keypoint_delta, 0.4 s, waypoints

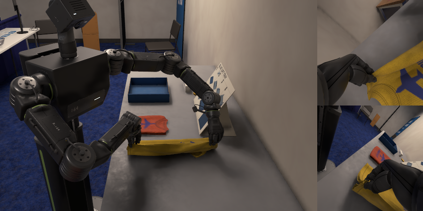R -122 735 1027, 1 100 0, -3 0 100, 0, tips 12 30 105, 18 42 105, 3 42 106, -11 38 103, -23 40 92. L 245 733 1041, -1 100 0, -13 0 99, 0, tips 13 -32 106, 19 -45 106, 5 -45 107, -11 -38 102, -23 -39 92. Base. Camera 808, 0 46 89, 100 -1 0

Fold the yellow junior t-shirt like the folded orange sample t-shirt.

R501535469499500499499500499t506538476i497479489m502487493r500500500l500501500 L500536468501500500501500500t505456473i496526486m499514492r500499500l500500500 B500500500
